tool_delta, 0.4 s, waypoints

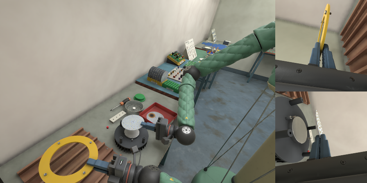R 80 535 531, -91 14 38, -13 -99 5, 0. L -114 485 282, -97 1 22, 1 100 0, 7. Base. Camera 658, 5 53 84, 100 -9 0

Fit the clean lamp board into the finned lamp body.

R515470499499499501499 L501498500501500500493 B500500500
